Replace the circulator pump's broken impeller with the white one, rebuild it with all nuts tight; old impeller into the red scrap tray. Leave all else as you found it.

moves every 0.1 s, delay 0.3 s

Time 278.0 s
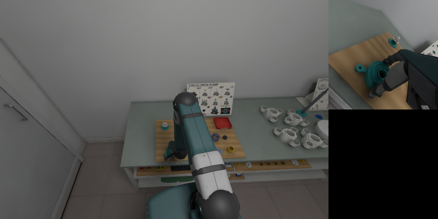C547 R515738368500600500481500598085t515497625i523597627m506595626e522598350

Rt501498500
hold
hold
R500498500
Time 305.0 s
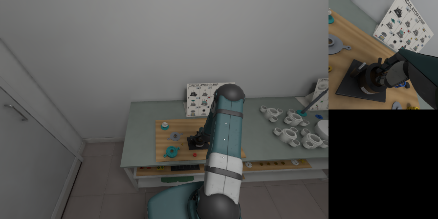C547 R567723387500600500527500596007t514533624i525555626m507556625e559584344

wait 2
R500496500
R500489500
R500481500
R500476500
R500470500
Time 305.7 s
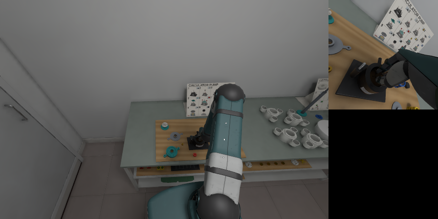C547 R567722387500600500527500596007t514533624i524555626m507556625e559583343

R500464500
R500460500t503509497m499496498
R500460500
R500461500
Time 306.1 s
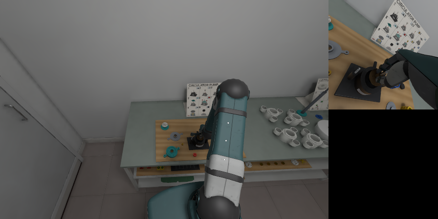C547 R567713387500600500527500596007t514533624i524555626m507556625e557574339

R500462500
R503467502
R509475507500501500500
R518485515500503500500
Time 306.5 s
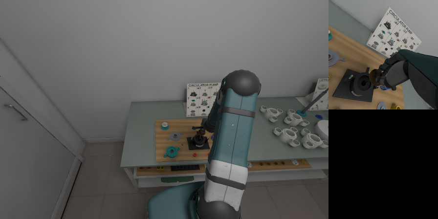C547 R567696387500600500527500596007t515533624i524555626m506555625e555561329

R528494523500505500500
R535499529500505500500t501506498i499495498m500498499
R540500532500505500500
R542500533500506500500t501508498i499494498
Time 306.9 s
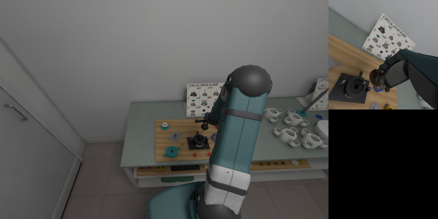C547 R571685391500600500529500596007t516533624i524555626m506555625e554554323

R543500533500506500500t501509498i498494498
R543500533500505500500t501510498m500497499
R542500533501504499500
R542503533501504499500
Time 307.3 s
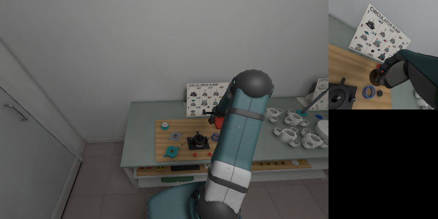C547 R586685404500600499536501593007t516533624i525555626m506555625e561561328

R542508533501504499500
R540517531501504500500
R535526528501503500500
R529535523501502499500
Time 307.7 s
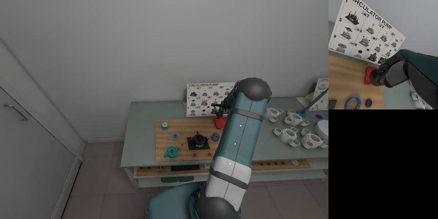C547 R604685418500600499542501591007t516533624i524555626m506555625e568571333

R522543517501501499500
R515548511501501499500
R509548506
R504542502
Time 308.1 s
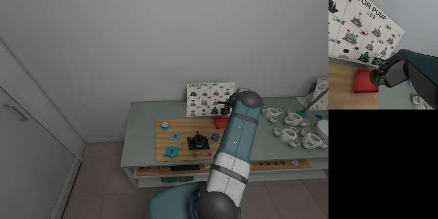C547 R619695430500600499547501588007t516533624i524555626m506555625e575591340

R501531500
R500518500t500509498
R499507500
hold
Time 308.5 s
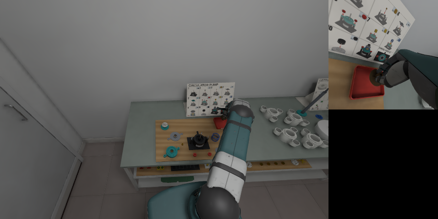C547 R623715433500600499547501588007t516533624i524555626m506555625e578611343

hold
hold
R500507500
R500515500
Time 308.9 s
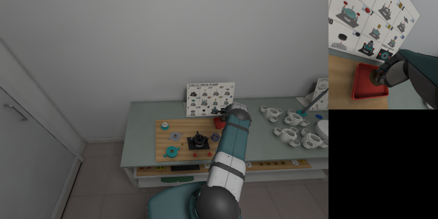C547 R623719433500600500547500588007t515533625i524555626m506555625e578615343

R500520500
R500520501
R500516500
R500510500
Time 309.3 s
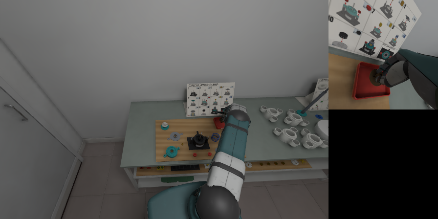C547 R623722433500600500547500588007t515533625i524555626m506555625e578618343

R500504500
hold
hold
R500501500t500505499i499497499m500499500
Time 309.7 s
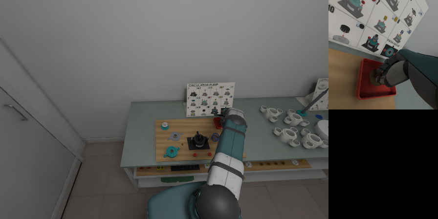C547 R623729433500600500547500588007t515533625i524555626m506555625e578625343

Rt501500500i500499500m500499500
Rt500498500i500502500m500502500
Rt500496500i500504500m500504500
Rt500491499i501514499m500512499
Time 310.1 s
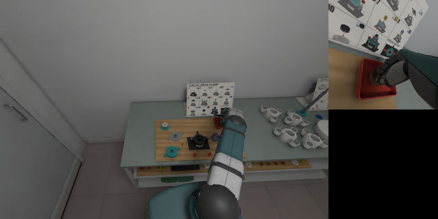C547 R623729433500600500547500588007t515533625i524555626m506555625e578625343

Ri501516499m500513500
Rt500496499i500515498m500509500
Ri499504500m500503501
Rt500502500i499498500
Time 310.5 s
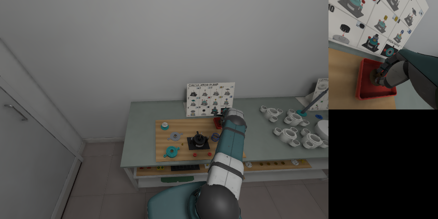C547 R623729433500600500547500588016t515529625i524559626m506560625e578625343

Ri499496501m500499500
Ri500497500
hold
R498495500
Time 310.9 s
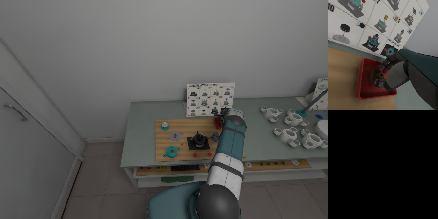C547 R623730433500600500547500588030t515525624i524571625m506568626e578626343

R494486500
R483478499500498500500
R468476498500496500500
R455480497499494500500
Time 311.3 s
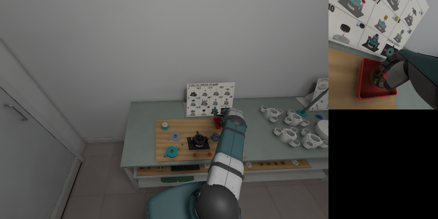C547 R623729433500600500547500588027t515526624i524568625m506568625e578625343

R448487497499492500500
R444493497499492500500
R443497497500492500500
R443499498500492500500
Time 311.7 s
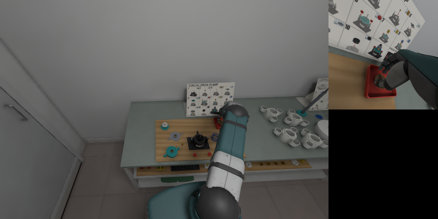C547 R611720433500600500542500591027t515526624i524568625m506568625e574609345

R443500498499491500500
R443500497499491500500
R442500497499491501500
R442500497500491501500
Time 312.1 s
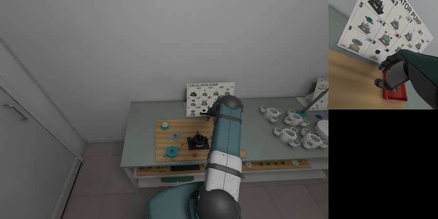C547 R588718431501600501531499595027t515526624i524568625m506568625e564599348

R442500497500491500500
R442500497500490500500
R442501497499490500500
R443500498500490500500
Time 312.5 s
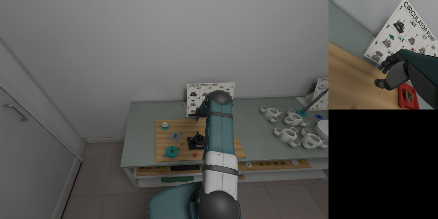C547 R564718430500600500518500598027t515526624i524568625m506568625e553595349

R443500497500490500500
R442500497500490501500
R442500497500490501500
R443500497500491500500
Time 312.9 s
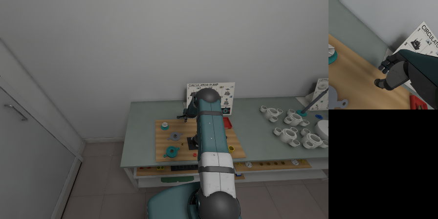C547 R541718429501600500503500600027t515526624i524568625m506568625e541593350

R446500497500491500500
R454500497500492500500
R466500497500494500500
R480500498
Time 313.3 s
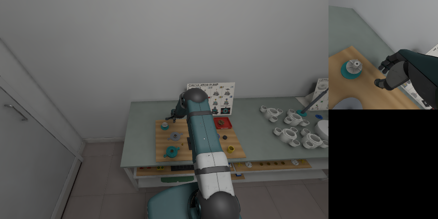C547 R517718427501600500489500599027t515526624i524568625m506568625e529593350

R491500499
R497500500
R499500500500500500500
hold
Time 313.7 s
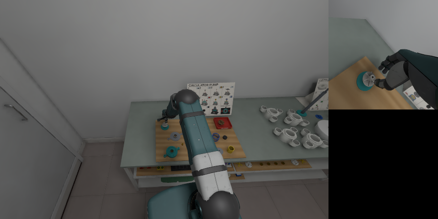C547 R503718426501600500480500598027t515526624i524568625m506568625e522594349

R500504500
R500511501
R500518501
R500521501
